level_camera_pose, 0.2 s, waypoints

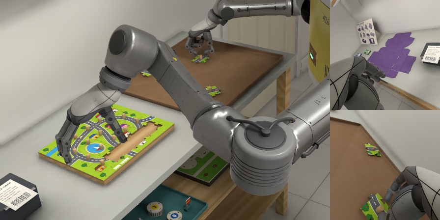R 48 932 1930, 0 100 0, -98 0 19, 13, tips 16 30 122, 18 72 124, 7 47 80, -11 43 71. L -216 652 962, 1 100 0, 94 -1 35, 104, tips 9 10 133, 25 -112 135, 6 -113 135, -11 -113 131. Base. Camera 1764, -5 52 85, 100 10 0
R512733732500600500402500519013t500500500i500500500m500500500r500500500 L446663490501600500594499535104t500500500i500500500m500500500r500500500 B500500500

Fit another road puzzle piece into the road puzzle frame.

R512736733500600500402500519006t501504500i501495500 L446663491
